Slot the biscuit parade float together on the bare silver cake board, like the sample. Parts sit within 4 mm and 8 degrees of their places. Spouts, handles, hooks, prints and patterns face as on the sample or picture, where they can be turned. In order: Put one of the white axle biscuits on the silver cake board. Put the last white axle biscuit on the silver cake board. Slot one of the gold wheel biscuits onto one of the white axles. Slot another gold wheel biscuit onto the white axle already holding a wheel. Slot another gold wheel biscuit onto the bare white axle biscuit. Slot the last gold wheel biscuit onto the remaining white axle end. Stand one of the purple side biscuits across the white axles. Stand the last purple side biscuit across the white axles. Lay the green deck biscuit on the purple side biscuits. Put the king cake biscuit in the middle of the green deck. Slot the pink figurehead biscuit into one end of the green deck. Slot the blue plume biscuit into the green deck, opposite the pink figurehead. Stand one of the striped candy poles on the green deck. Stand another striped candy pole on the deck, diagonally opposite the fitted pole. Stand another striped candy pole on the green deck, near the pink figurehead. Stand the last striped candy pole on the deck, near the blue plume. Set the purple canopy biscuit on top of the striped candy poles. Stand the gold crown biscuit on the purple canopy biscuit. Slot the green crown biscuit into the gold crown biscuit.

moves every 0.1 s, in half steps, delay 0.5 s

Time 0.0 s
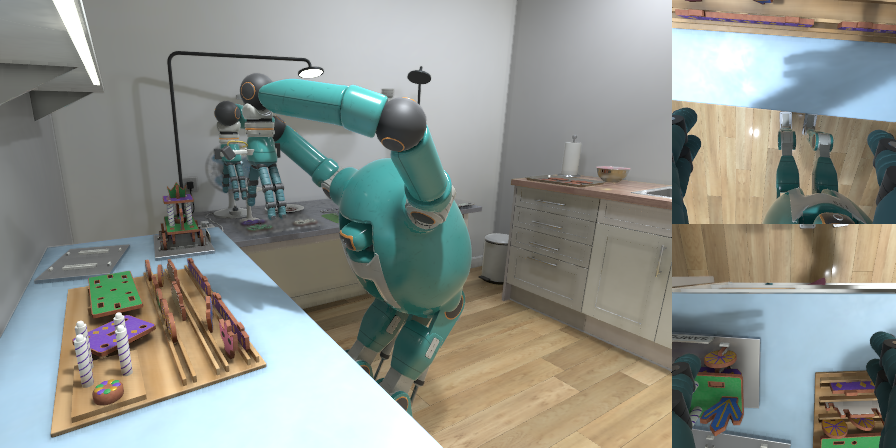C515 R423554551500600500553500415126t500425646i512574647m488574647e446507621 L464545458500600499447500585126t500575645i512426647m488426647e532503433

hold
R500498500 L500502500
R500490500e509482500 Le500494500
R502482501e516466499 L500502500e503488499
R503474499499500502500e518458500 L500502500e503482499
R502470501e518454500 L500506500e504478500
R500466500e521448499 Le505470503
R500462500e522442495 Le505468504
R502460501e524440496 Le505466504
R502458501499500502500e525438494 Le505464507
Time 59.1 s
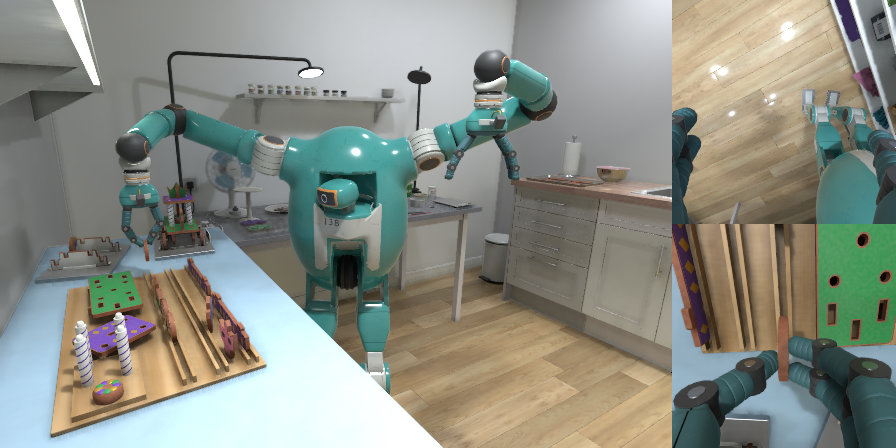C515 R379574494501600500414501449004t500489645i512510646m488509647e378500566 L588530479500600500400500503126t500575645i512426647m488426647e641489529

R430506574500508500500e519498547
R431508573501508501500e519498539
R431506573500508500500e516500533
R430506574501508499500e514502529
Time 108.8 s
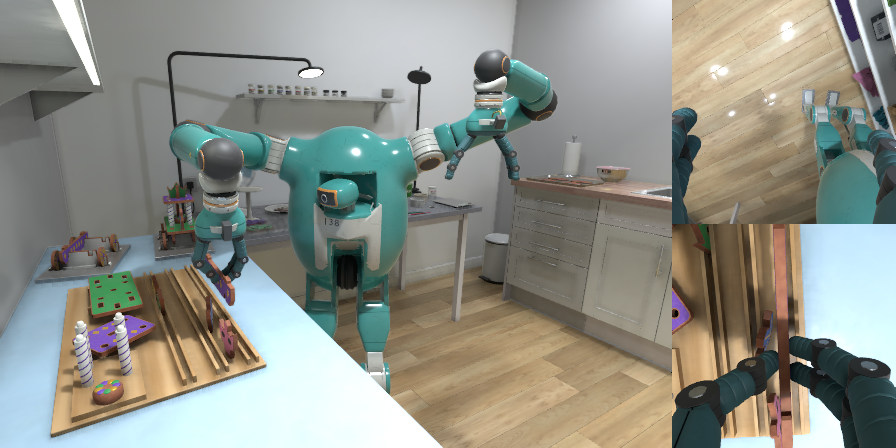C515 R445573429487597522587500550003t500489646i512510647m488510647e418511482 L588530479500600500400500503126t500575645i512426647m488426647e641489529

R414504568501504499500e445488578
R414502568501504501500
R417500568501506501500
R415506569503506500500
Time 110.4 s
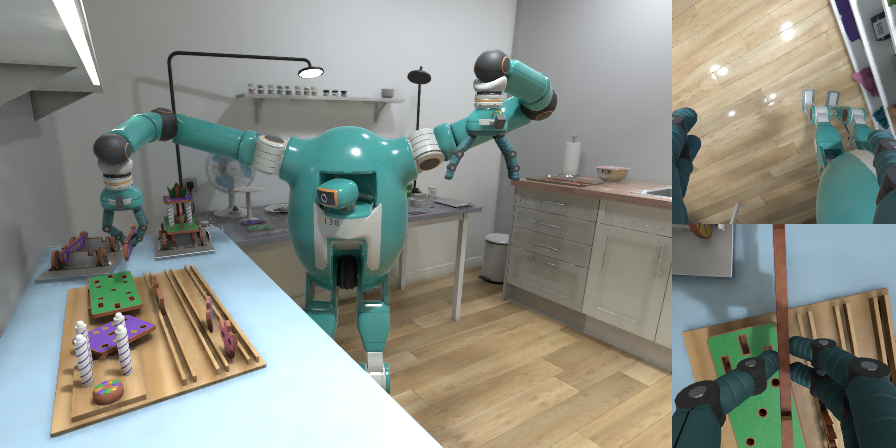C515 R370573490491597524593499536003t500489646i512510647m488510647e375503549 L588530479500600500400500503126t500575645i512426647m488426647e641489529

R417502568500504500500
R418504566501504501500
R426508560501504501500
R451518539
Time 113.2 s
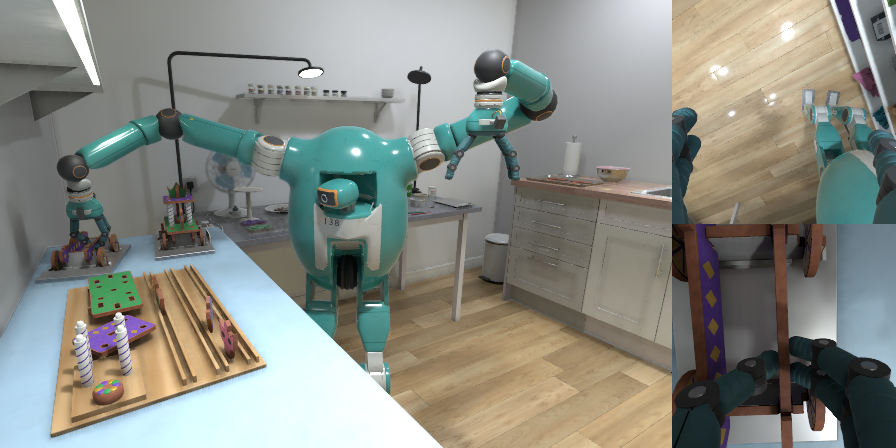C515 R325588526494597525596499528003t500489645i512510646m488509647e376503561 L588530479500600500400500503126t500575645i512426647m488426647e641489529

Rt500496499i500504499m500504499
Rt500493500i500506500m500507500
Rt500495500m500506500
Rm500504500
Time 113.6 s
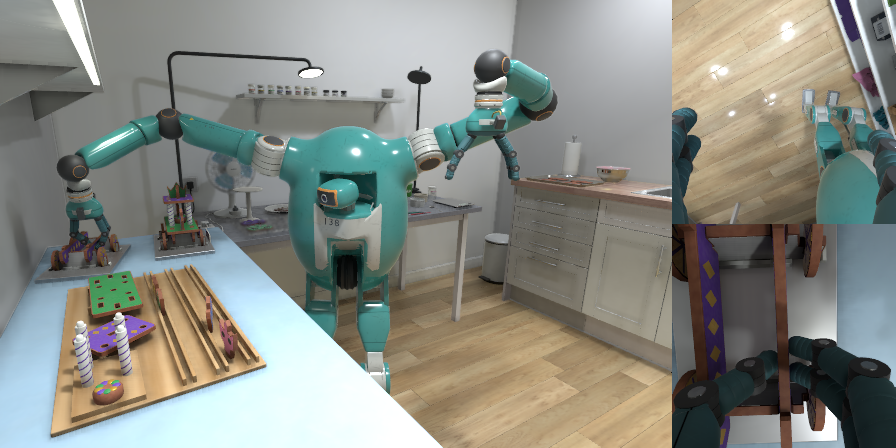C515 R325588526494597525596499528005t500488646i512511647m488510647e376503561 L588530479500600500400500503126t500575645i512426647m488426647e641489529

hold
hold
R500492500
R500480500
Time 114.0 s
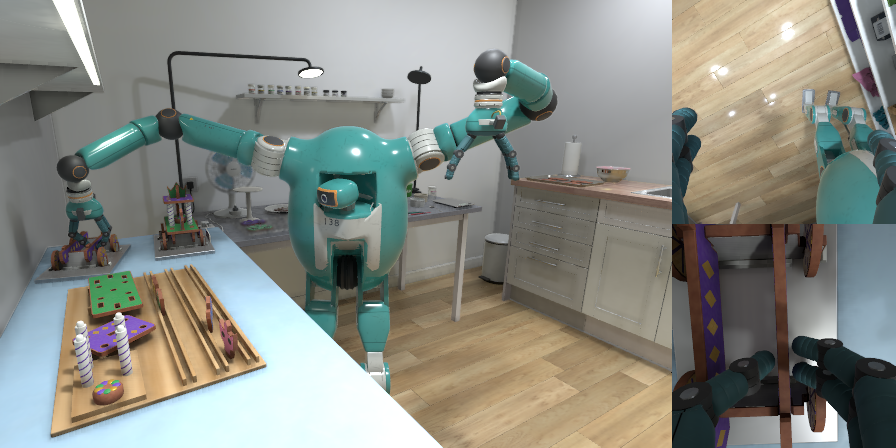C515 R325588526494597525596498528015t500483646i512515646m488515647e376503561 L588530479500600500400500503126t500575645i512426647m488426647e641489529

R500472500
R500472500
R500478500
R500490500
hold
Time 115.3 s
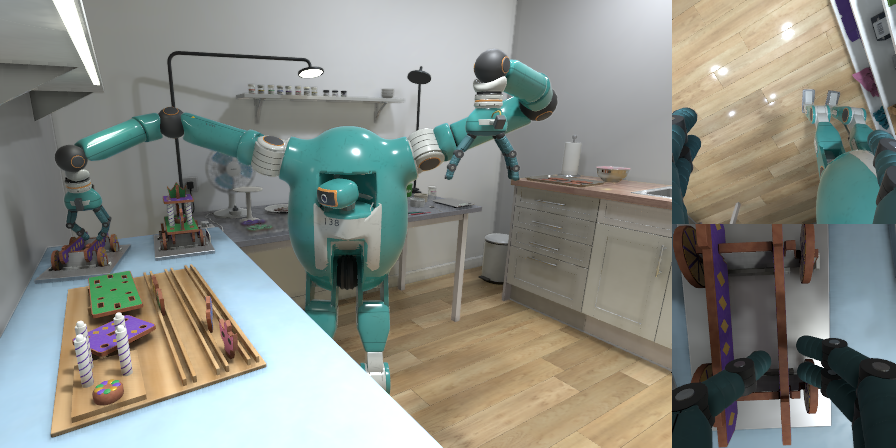C515 R325581525495597525596498526020t500481646i512518647m488518647e376502563 L588530479500600500400500503126t500575645i512426647m488426647e641489529

R521498471497538500500t500489499
R520498472497538500500
R521498474499538499500t500498500
R523500472500538500500
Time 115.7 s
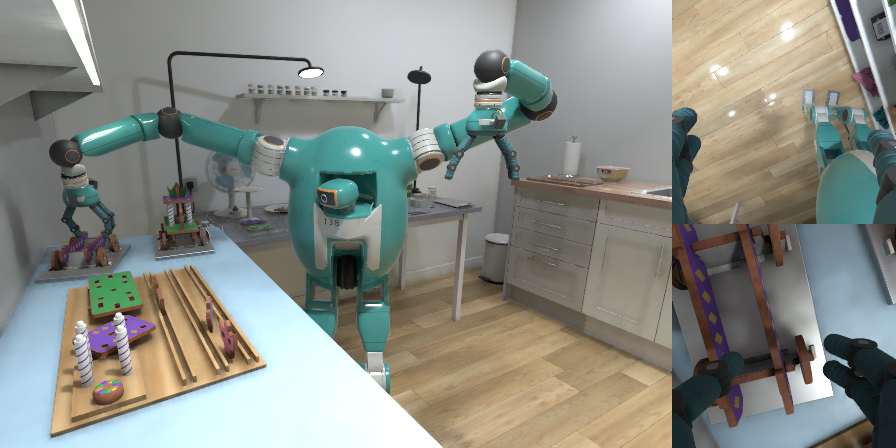C515 R329578521501597525600498505070t500455646i512543647m488543647e376503560 L588530479500600500400500503126t500575645i512426647m488426647e641489529

R521500471499538501500
R521500471499538501500
R520500472500538500500
R520500472499538499500
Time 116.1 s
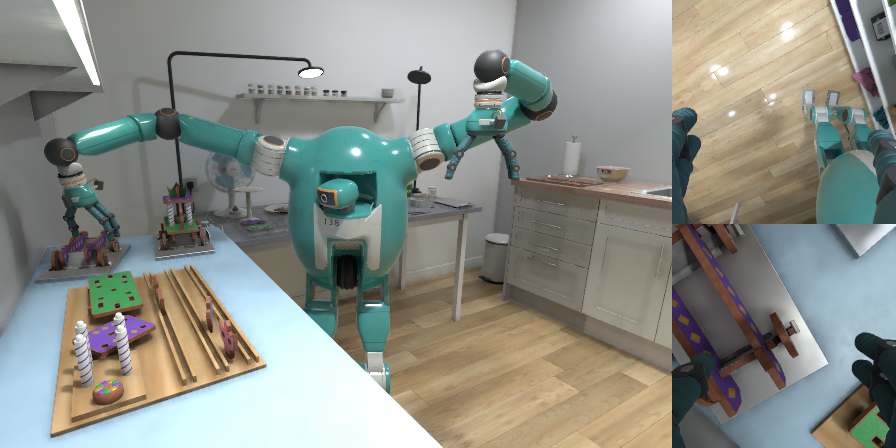C515 R334577514508597522597498476108t500437645i512562647m488562647e375503557 L588530479500600500400500503126t500575645i512426647m488426647e641489529

R520500472497538500500
R523502472499538501500
R523502472499538501500
R523504472499538501500
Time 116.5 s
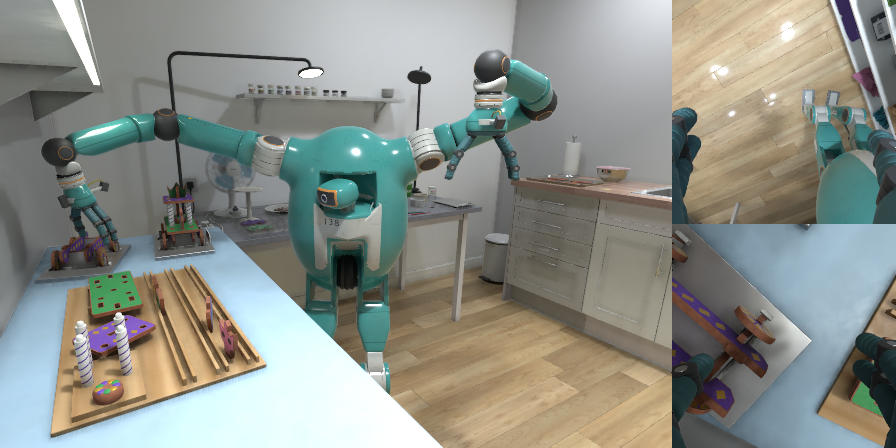C515 R339577508513597519586498449109t500436645i512562646m488562647e375504554 L588530479500600500400500503126t500575645i512426647m488426647e641489529

R521506474500536500500
R520508472500538500500
R521510471499538501500
R523510472499538501500
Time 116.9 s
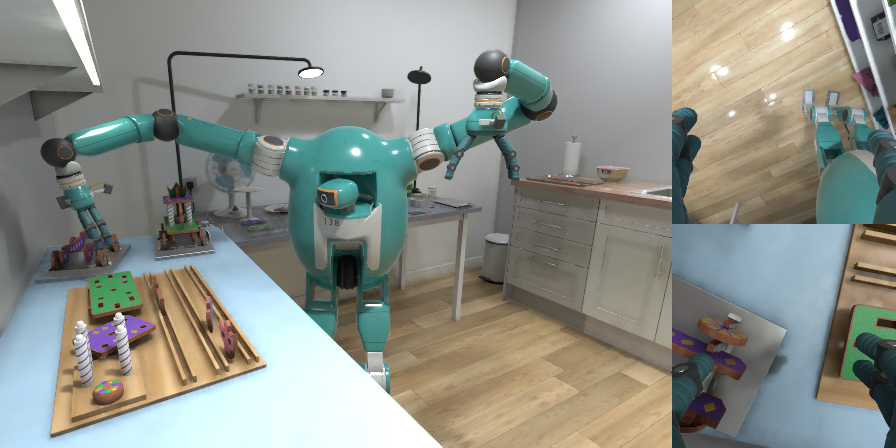C515 R343577501518597514567498426109t500436645i512562646m488562647e375504553 L588530479500600500400500503126t500575645i512426647m488426647e641489529

R521508474500538500500
R521508474500538500500
R523510472499538501500
R521510471499538501500
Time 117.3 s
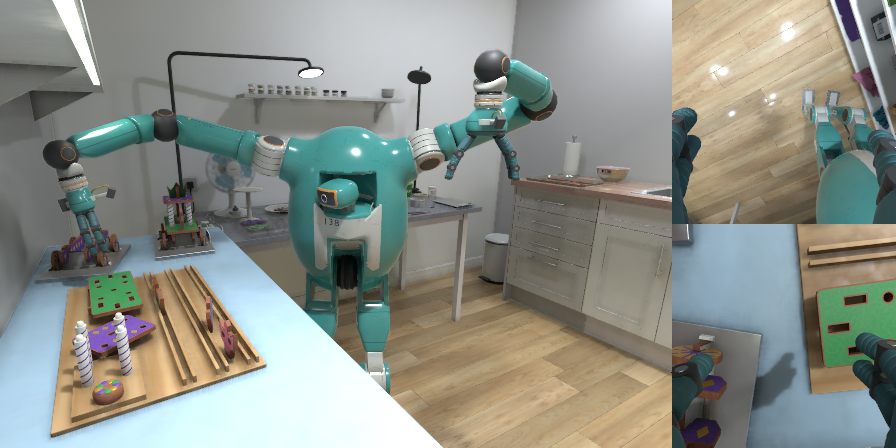C515 R348578495520598508543498410109t500436645i512562646m488562647e375504552 L588530479500600500400500503126t500575645i512426647m488426647e641489529

R520508472500538500500
R523508472500538500500
R523510472501538501500
R523510472501538501500
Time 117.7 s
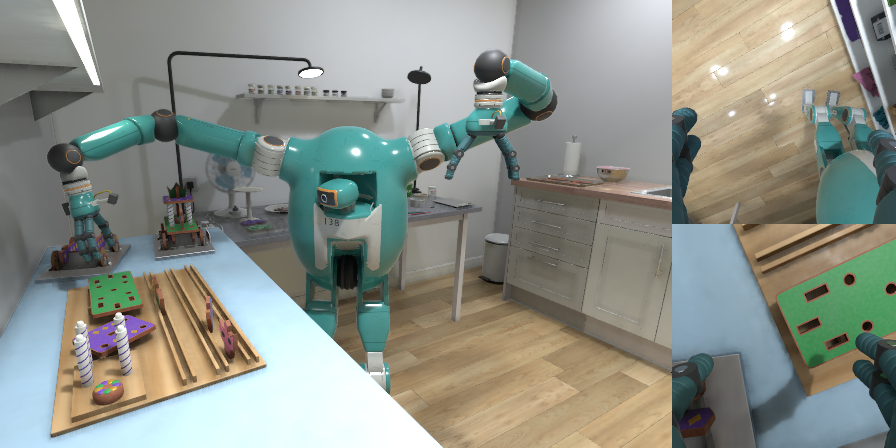C515 R353580489521598502515499401109t500436645i512562646m488562647e375504551 L588530479500600500400500503126t500575645i512426647m488426647e641489529

R523510472500538500500
R521508474499538501500
R521508471500538500500
R521508471500538500500
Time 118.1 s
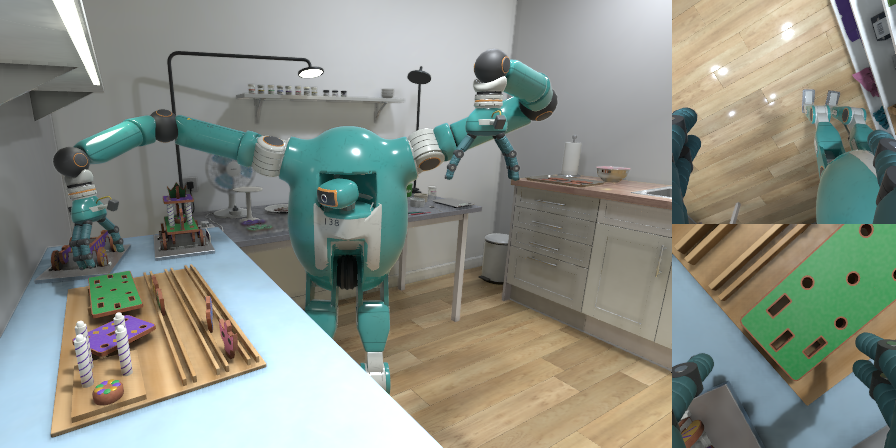C515 R358582482520598496486499401109t500436645i512562646m488562647e375504550 L588530479500600500400500503126t500575645i512426647m488426647e641489529

R523510472501538501500
R523510472501538501500
R523510472500538500500
R521510474500536500500
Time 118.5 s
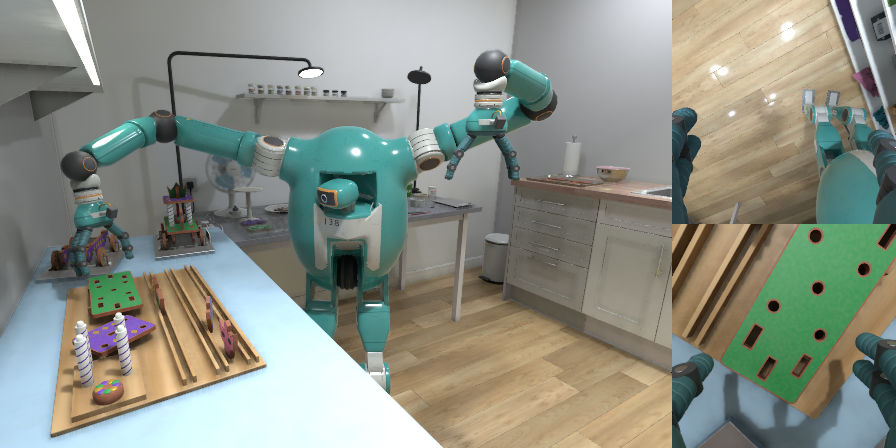C515 R363584476517598491458499409109t500436645i512562646m488562647e375505549 L588530479500600500400500503126t500575645i512426647m488426647e641489529

R520512475500532500500e505498480
R515518481501526501500
R511520485500516500500
R504516496500508500500
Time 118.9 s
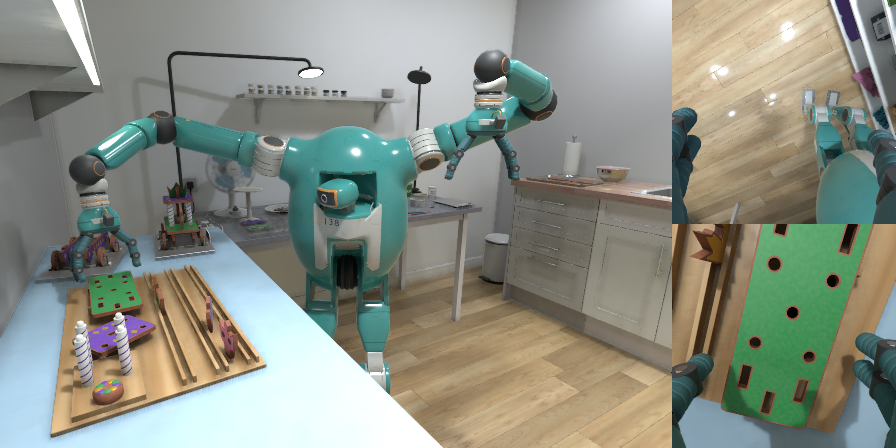C515 R368586470514598487434500425109t500436645i512562646m488562647e375506546 L588530479500600500400500503126t500575645i512426647m488426647e641489529

hold
hold
hold
R499510499501500499500
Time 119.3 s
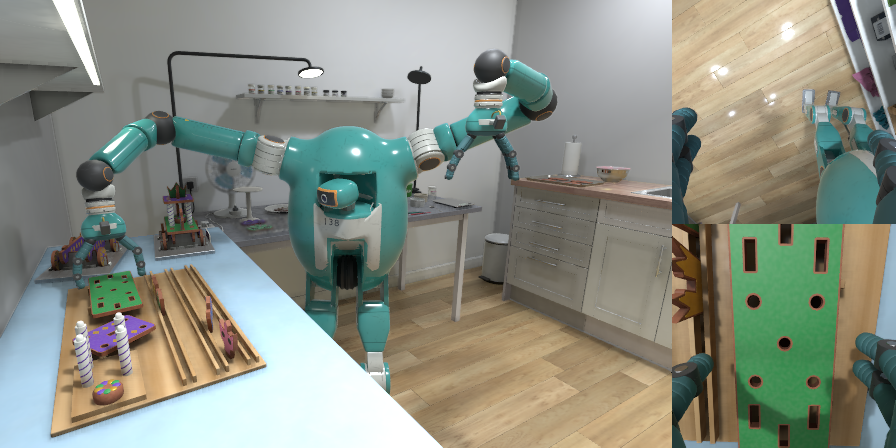C515 R372589464510598485418500443109t500436645i512562646m488562647e375506542 L588530479500600500400500503126t500575645i512426647m488426647e641489529

R500520497
R500522497
R499518499
R499512501
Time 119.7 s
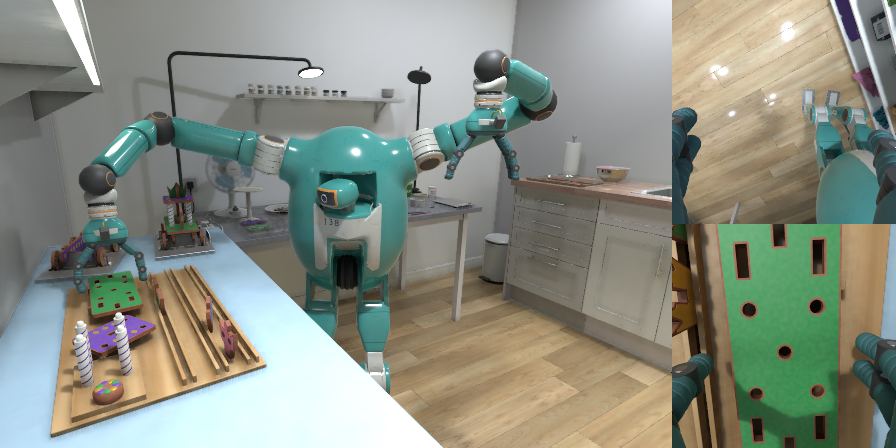C515 R372591464510598485416500446109t500436645i512562646m488562647e375506541 L588530479500600500400500503126t500575645i512426647m488426647e641489529

hold
hold
hold
Rt500510500i500491500m500491500
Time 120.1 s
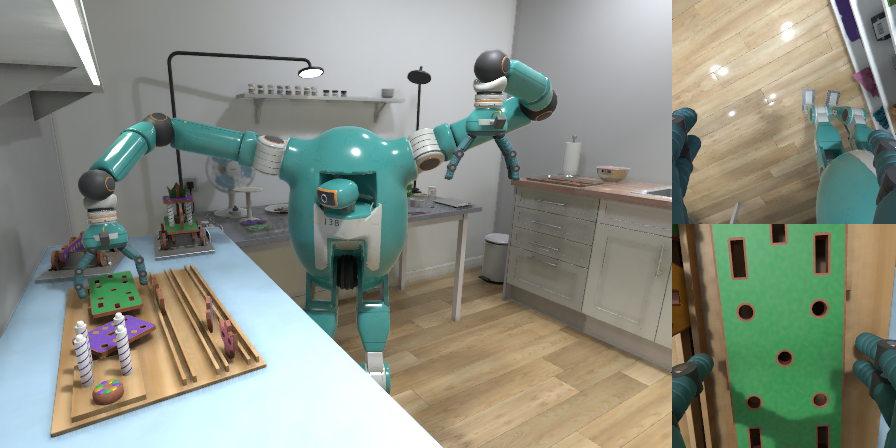C515 R372595463510598485416501446109t500436645i512562646m488562647e376507539 L588530479500600500400500503126t500575645i512426647m488426647e641489529

Rt500514500i500488500m500488500
Ri500488500m500488500
Rt500507500i500495500m500495500
Rt500497501i500498501m500498501
Rt500500501i500496501m500496501
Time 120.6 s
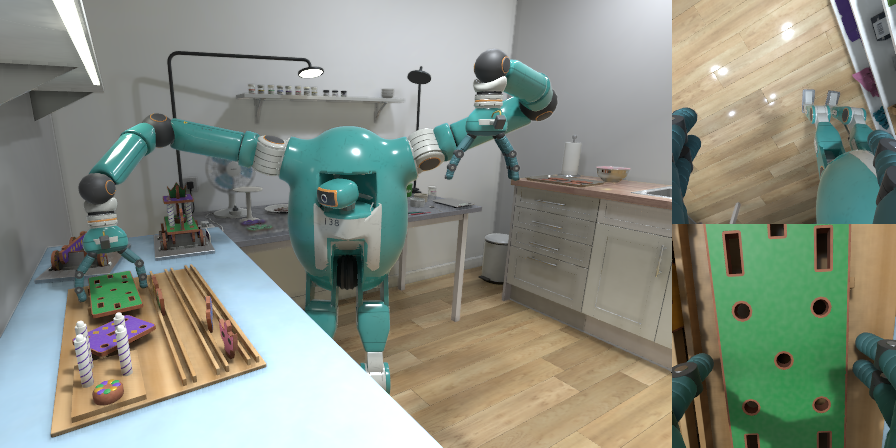C515 R372596463510598485416501446109t500436645i512562646m488562647e375508539 L588530479500600500400500503126t500575645i512426647m488426647e641489529

Rt500504501i500494501m500494501
Ri500495500m500496500
Rt500509501i500493500m500494500
Rm500494500
Rt500509500m500494500
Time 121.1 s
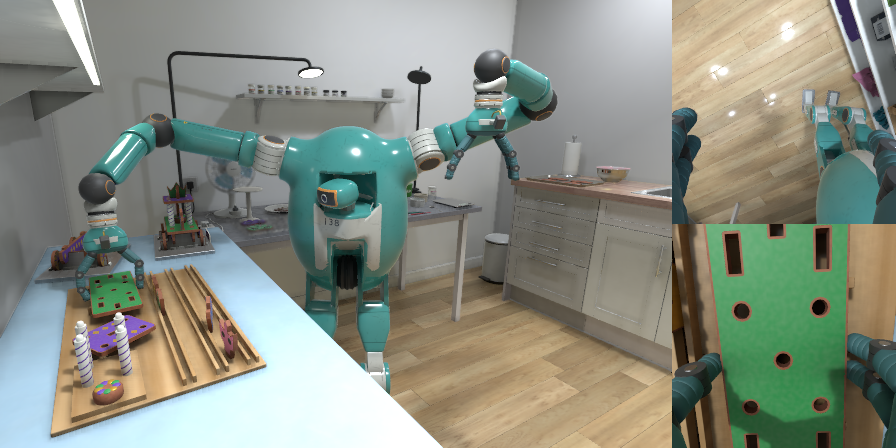C515 R372596463510598485416501446094t500443646i512554647m488554647e375508539 L588530479500600500400500503126t500575645i512426647m488426647e641489529

Rt500509500m500494500
hold
R497490503
R492474512
R476460529500504500500
R459452554500508500500
R449450570500508500500
R443452578500508500500
R440458581500510500500
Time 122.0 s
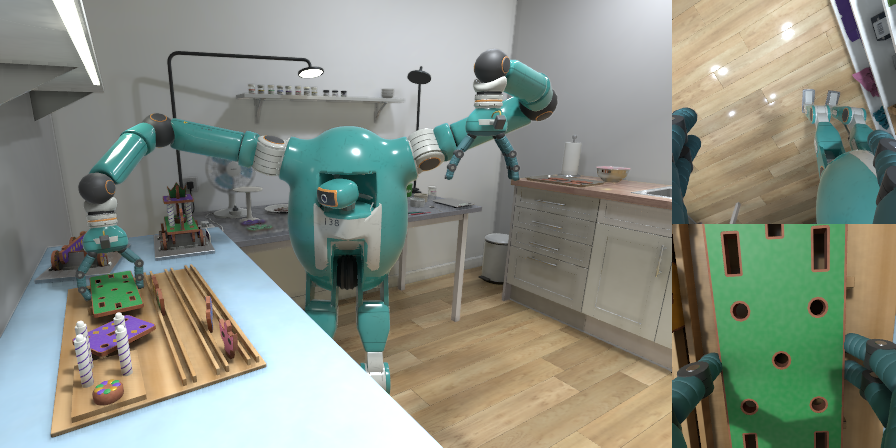C515 R372596464510598486416501446090t500444646i512552647m488552647e375507539 L588531479500600500400500503126t500575645i512426647m488426647e641489529

R437466584500510500500
R436476585500510500500
R436486588500512500500
R436494588500512500500e509502549
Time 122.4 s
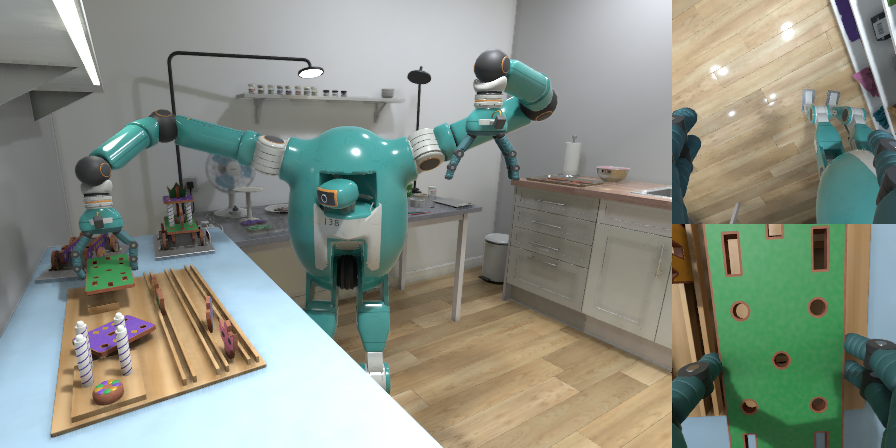C515 R364586474509598485413500450090t500444646i512552647m488552647e375504552 L588530479500600500400500503126t500575645i512426647m488426647e641489529

R436496588500510500500
R435496587500510500500
R435496589501512501500
R437500586501510501500
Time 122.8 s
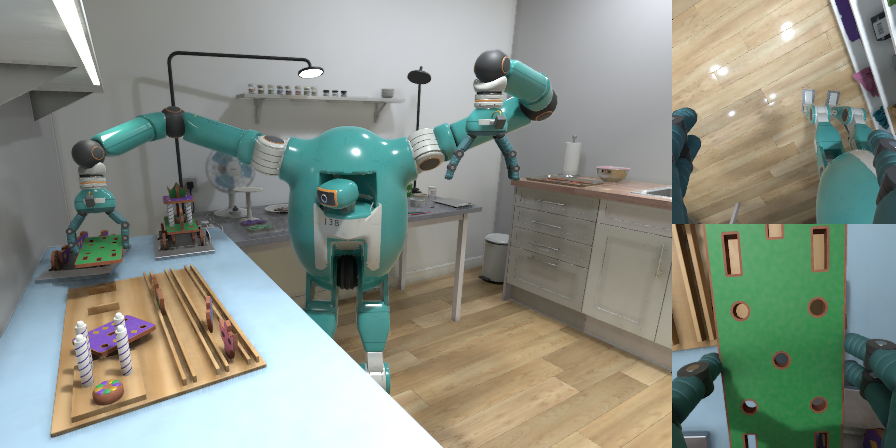C515 R350578492508598483410500457090t500444646i512552647m488552647e377501567 L588530479500600500400500503126t500575645i512426647m488426647e641489529

R439506582500510500500
R449512565500508500500
R467518545500506500500
R484516523
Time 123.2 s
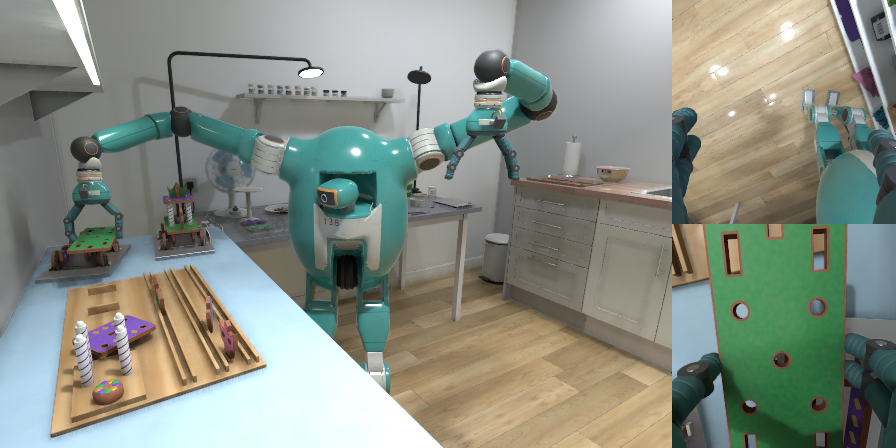C515 R336577512507598482407500465090t500444646i512552647m488552647e379501577 L588530479500600500400500503126t500575645i512426647m488426647e641489529

R493508507
hold
hold
R500498500
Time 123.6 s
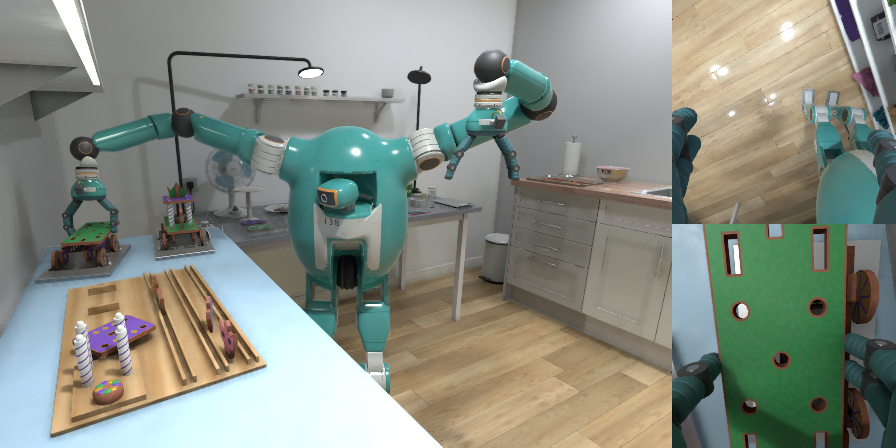C515 R323579529506598482404500472090t500444646i512552647m488552647e380502579 L588530479500600500400500503126t500575645i512426647m488426647e641489529

R493500499
R481502497
R476504494
R476504494500502500500
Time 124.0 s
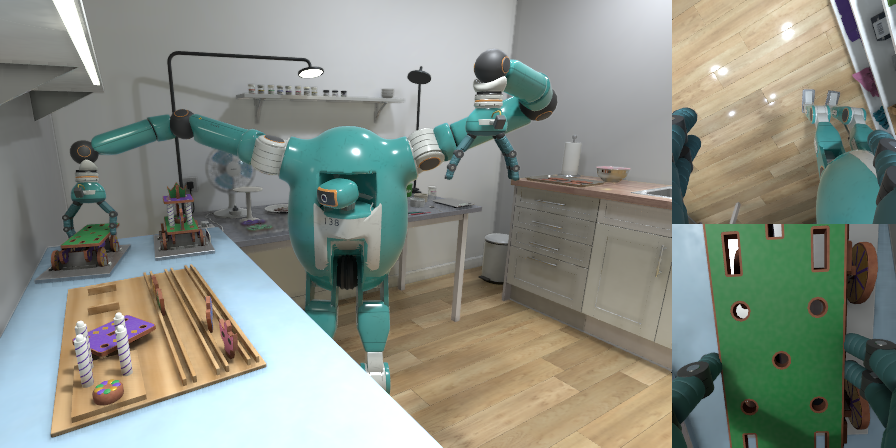C515 R321581532505598482404500473090t500444646i512552647m488552647e380503579 L588530479500600500400500503126t500575645i512426647m488426647e641489529

R483506495
R493506499
R500508500
R501510499
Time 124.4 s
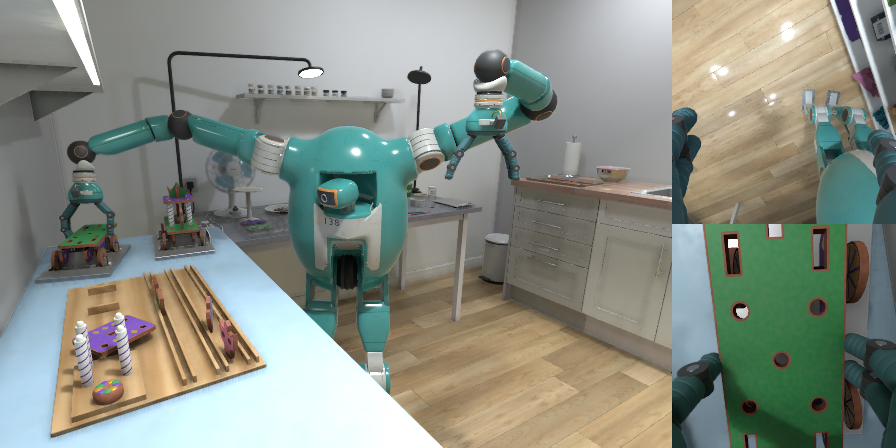C515 R318581532505598482404500473090t500444646i512552647m488552647e379504577 L588530479500600500400500503126t500575645i512426647m488426647e641489529

R500510500
hold
hold
hold
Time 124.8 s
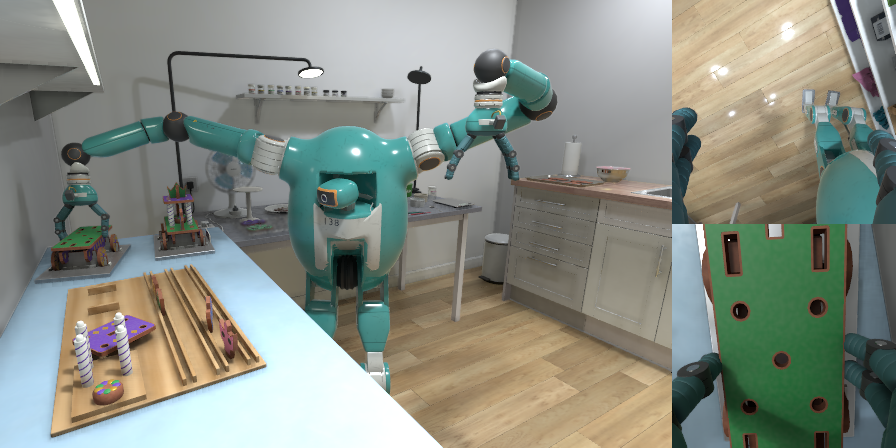C515 R315583531505598482404500473090t500444646i512552647m488552647e377505572 L588530479500600500400500503126t500575645i512426647m488426647e641489529

R500502500t500506500i500495500m500495500
Rt500502500i500498500m500498500
Rt500499500i500501500m500501500
Rt500498500i500502500m500502500
Rt500497500i500503500m500503500
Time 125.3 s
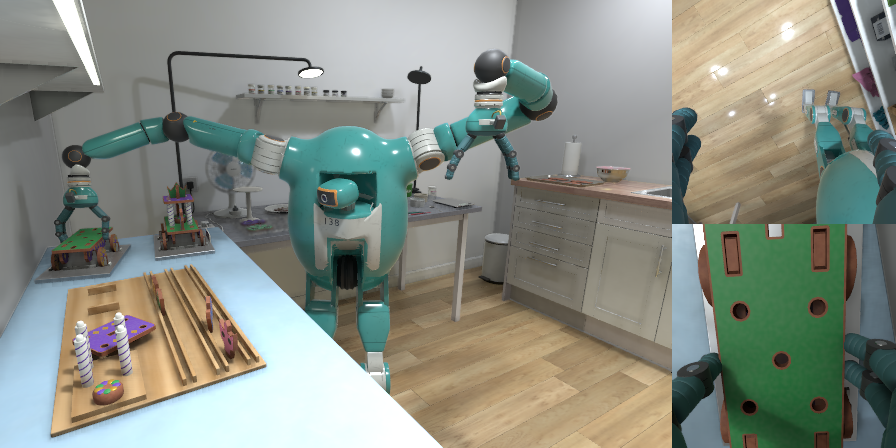C515 R315584531505598482404500473091t500444646i512552647m488552647e377506572 L588530479500600500400500503126t500575645i512426647m488426647e641489529

Rt500496500i500504500m500504500
Rt500494500i500507500m500507500
Rt500496500
Rt500498500
Ri500502500m500502500
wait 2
R500496500
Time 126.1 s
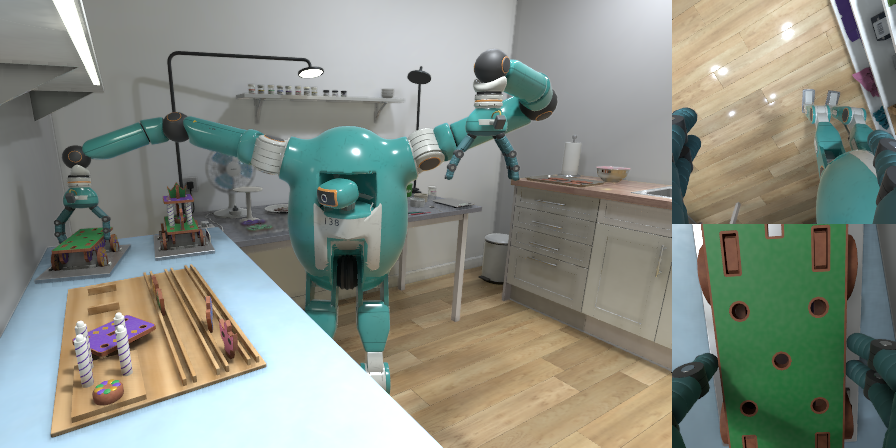C515 R315585531505598482404500473101t500439645i512557647m488557647e377506572 L588530479500600500400500503126t500575645i512426647m488426647e641489529

R500482500
R506466497
R525464482
R548470468
R567482453e514490535
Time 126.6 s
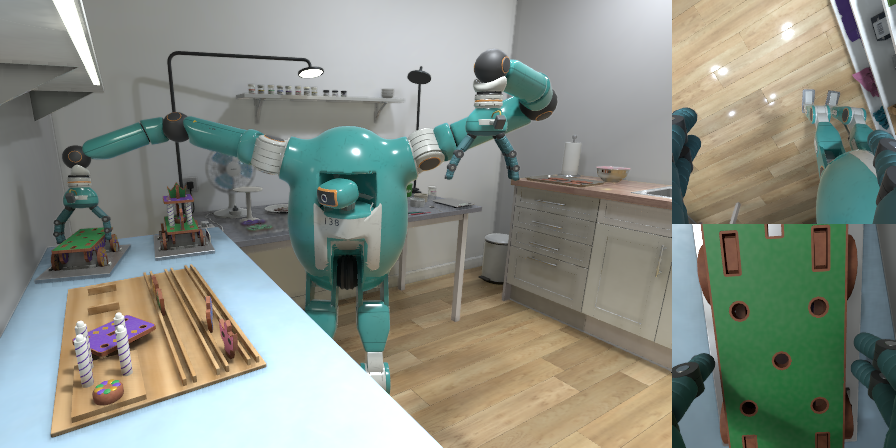C515 R315584531505598482404500473107t500437645i512561647m488561647e377506572 L588530479500600500400500503126t500575645i512426647m488426647e641489529

R578492444
R585498439
R584500441
R579498443
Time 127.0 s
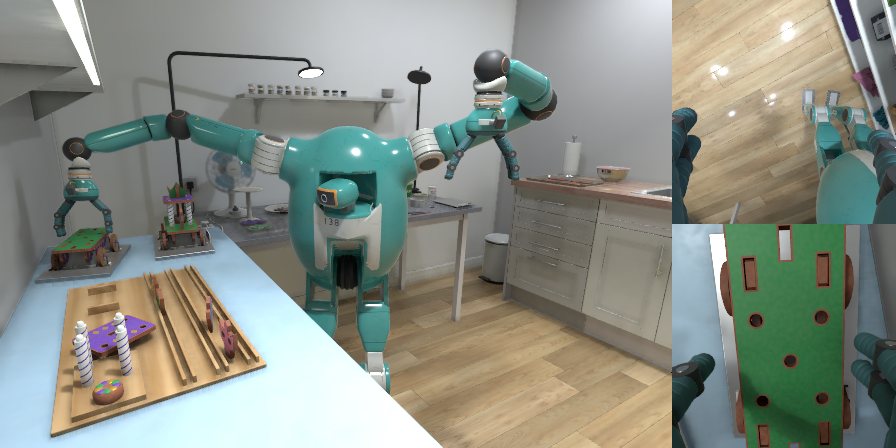C515 R319578528505598482404500473107t500437645i512561647m488561647e378504575 L588530479500600500400500503126t500575645i512426647m488426647e641489529

R573498450
R556500462
R537500474
R518500486
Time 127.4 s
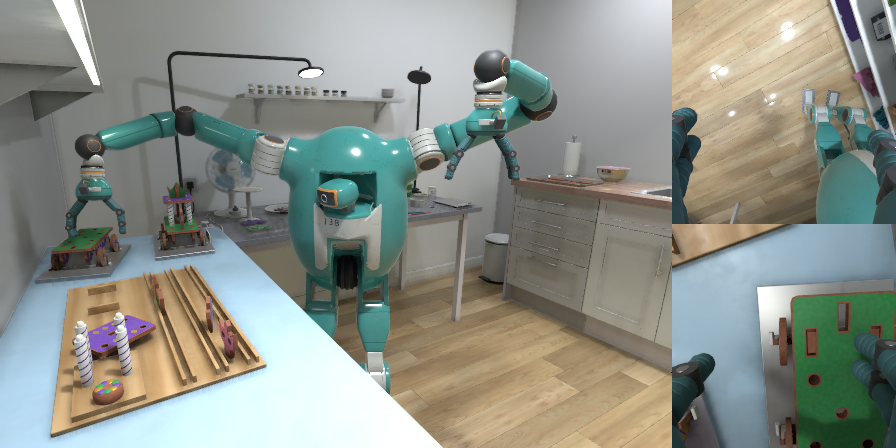C515 R336576516505598482404500473107t500437645i512561647m488561647e381501581 L588530479500600500400500503126t500575645i512426647m488426647e641489529

hold
hold
B501501501
R500500500 B506505511
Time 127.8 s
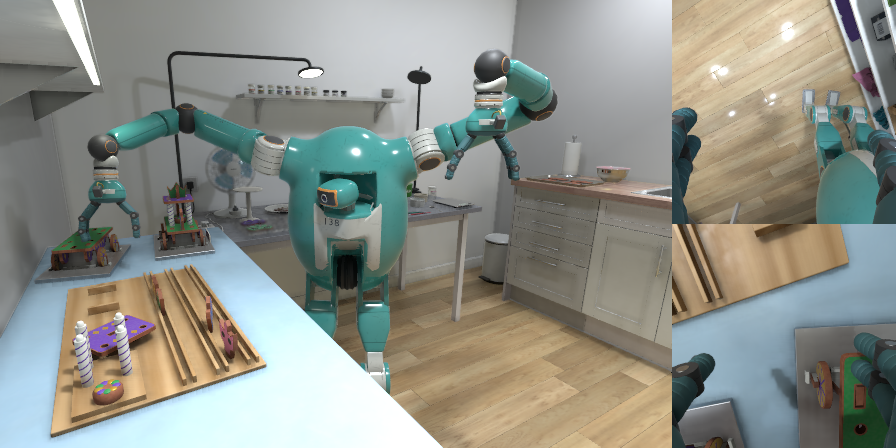C515 R351576507505598482404500474107t500437645i512561647m488561647e382499580 L588530479500600500400500503126t500575645i512426647m488426647e641489529

B515513529
B523520544
B527523551
B525521546
B518514533
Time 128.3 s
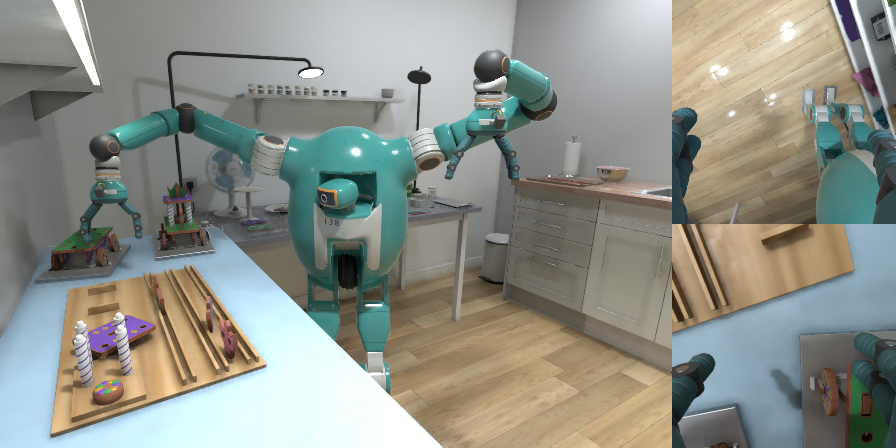C515 R352576505505598482404500473107t500437645i512561647m488561647e382499580 L588530479500600500400500503126t500575645i512426647m488426647e641489529

B508506515
B507503514
B516505527
B526508544
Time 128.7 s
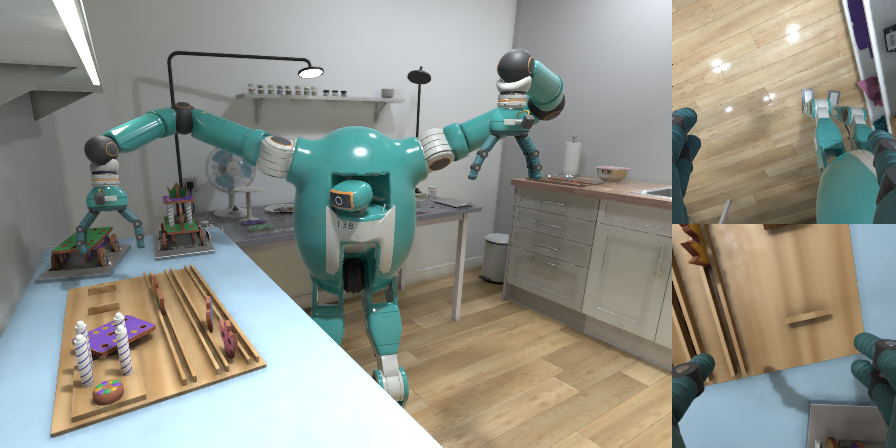C515 R367576478508598483407501462107t500437645i512561647m488561647e388499556 L605531479500600500400500492126t500575645i512426647m488426647e651489536

B532511551
B529510546
B521507533
B509503515
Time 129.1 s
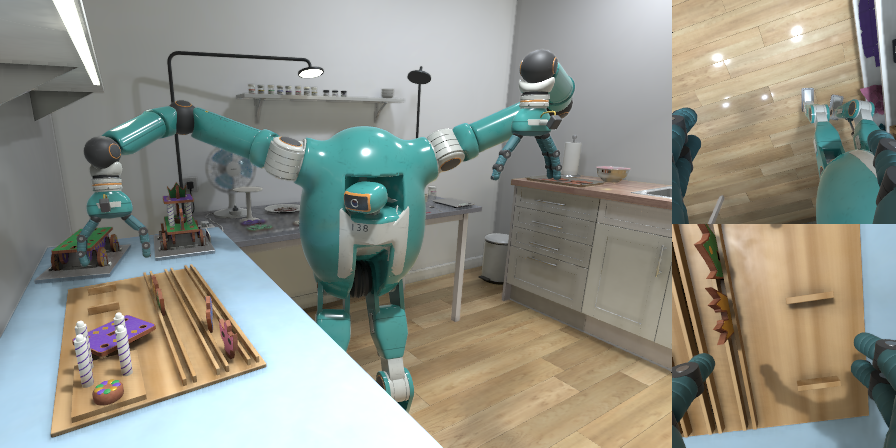C515 R377576462509598483410500456107t500437645i512561647m488561647e393499540 L614530481500600500401500484126t500575645i512426647m488426647e657489540

hold
hold
hold
hold
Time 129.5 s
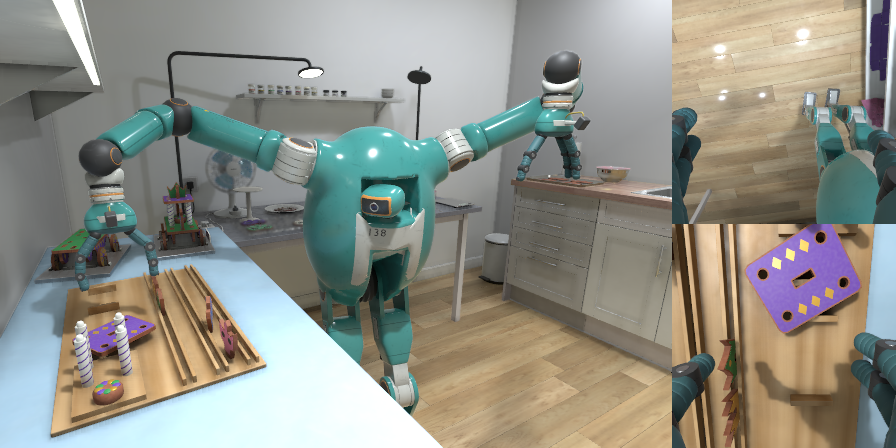C515 R398576430511598485418501443107t500437645i512561647m488561647e401499511 L630531481500600500404500471126t500575645i512426647m488426647e663489547

hold
hold
hold
hold
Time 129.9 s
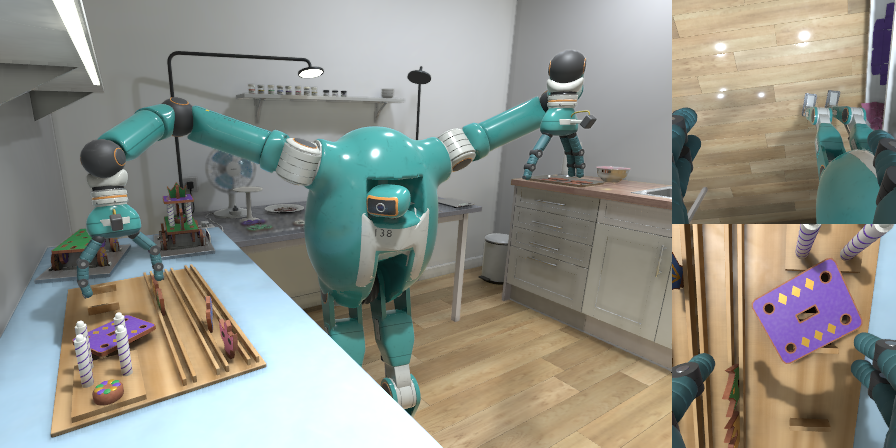C515 R401576426511598485419500441107t500437645i512561647m488561647e403499505 L632530483500600500405500468126t500575645i512426647m488426647e664489549

hold
R506496481501502502500t500506500i500496500m500496500
R515490459504504503500t500514500i500488500m500488500
R523484434506504504500
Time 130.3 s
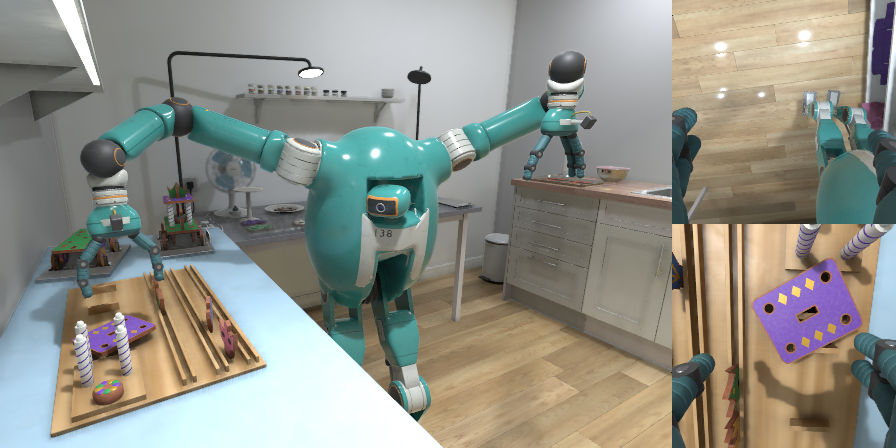C515 R401576426511598485419500441107t500437645i512561647m488561647e403499506 L632531483500600500405500468126t500575645i512426647m488426647e664489549

R529482416507506505500i500488500m500488500
R534486404509506504500t500504500i500488500m500488500
R535490401510506506500t500503500i500488500m500488500
R536494399508508507500t500505500i500488500m500488500
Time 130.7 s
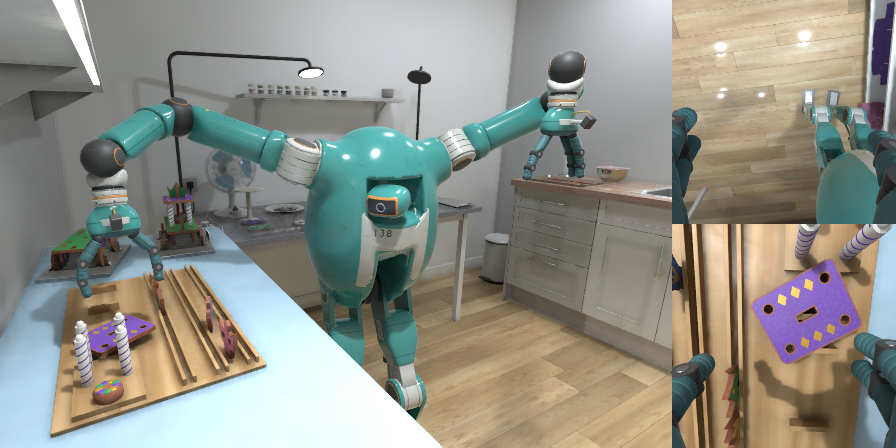C515 R401575424511598485419500442106t500438645i512561647m488561647e403499504 L632530483500600500405500468126t500575645i512426647m488426647e664489549

R536498399508508507500t500508500i500495500m500495500
R535502397510508506500t500509500i500495500m500495500
R532510405507508505500t500509500i500496500m500496500e569530388
R524530434505504504500t500501500i500498500m500498500e556524422
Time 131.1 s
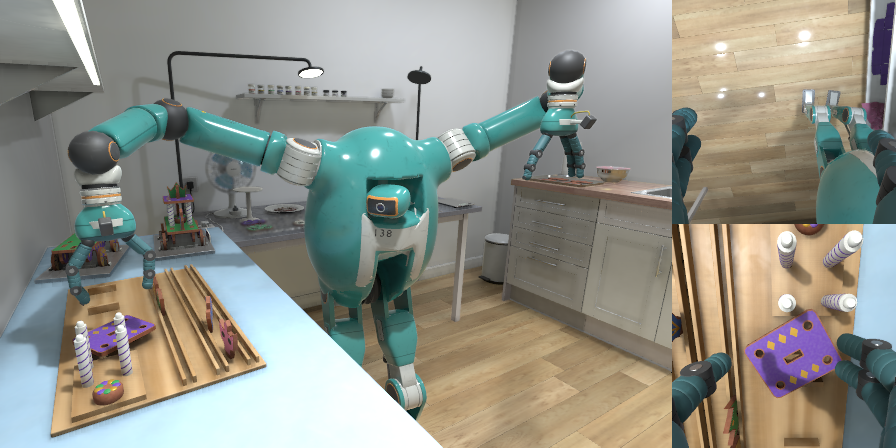C515 R407572407508599491416501445079t500450645i512547647m488547647e405501485 L632530483500600500405500468126t500575645i512426647m488426647e664489549

R512550467t500504499i500494499m500494499
R503558487t500501500i500499500m500499500
R496556497500502500500t500504500i500497500m500497500
R498550501i500501500m500501500
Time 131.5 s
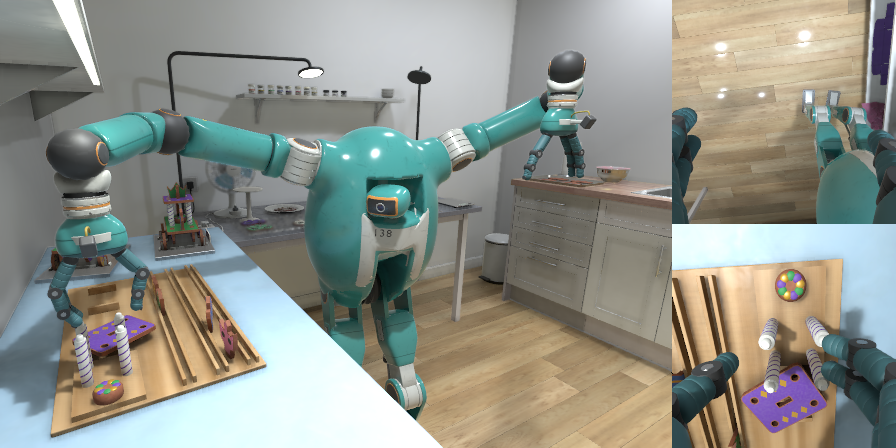C515 R415571385503600498413501450062t500457645i512537647m488537647e415508460 L632530483500600500405500468126t500575645i512426647m488426647e664489549

R500540500i500498500m500498500
R502522499t500502500i500501500m500501500
hold
hold
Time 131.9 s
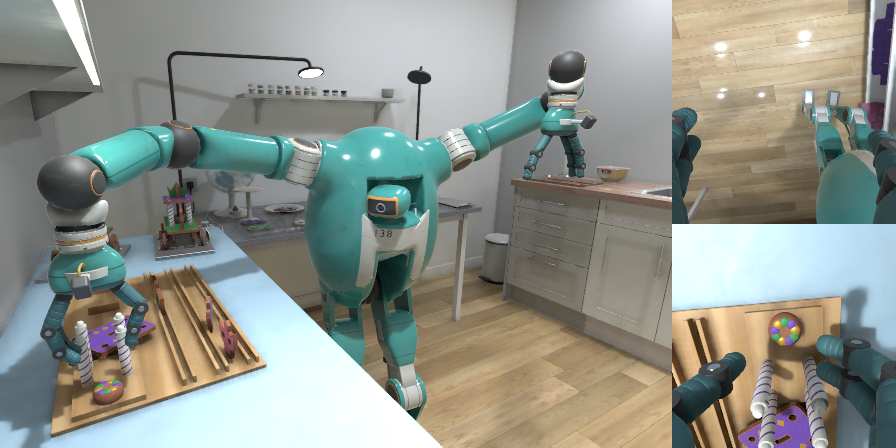C515 R418581375501600501412501452053t500462645i512532646m488532646e423514448 L632530483500600500405500468126t500575645i512426647m488426647e664489549

R498500501
hold
hold
R503516501
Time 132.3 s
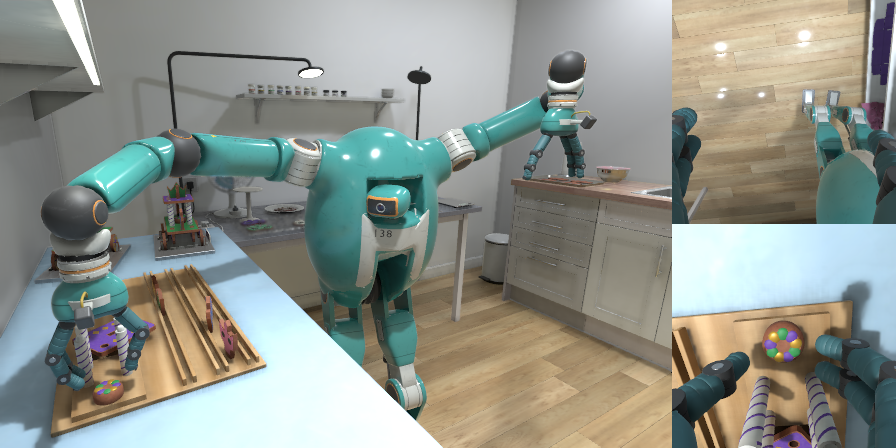C515 R418589375501600501412501453050t500465645i512532647m488532646e423517447 L632530483500600500405500468126t500575645i512426647m488426647e664489549

R504530500498498501500
R504534500
R502530499
R500518500
hold
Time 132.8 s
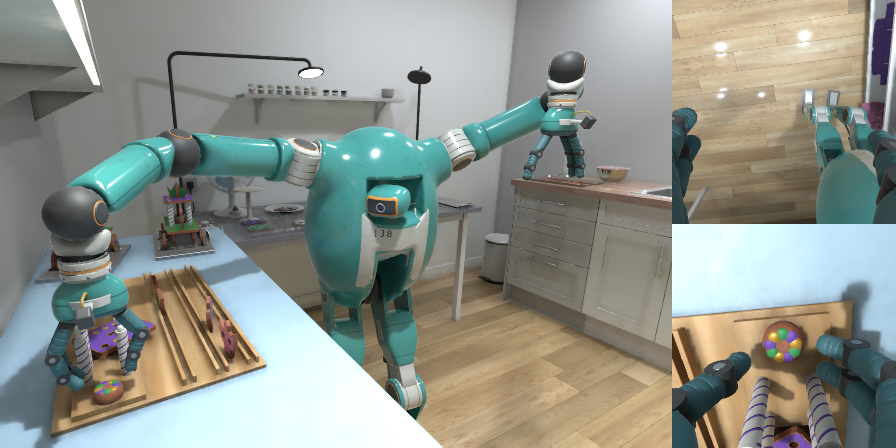C515 R418591375501600501412501453050t500466645i512533647m488533646e423517448 L632530483500600500405500468126t500575645i512426647m488426647e664489549

R498500501
hold
hold
hold
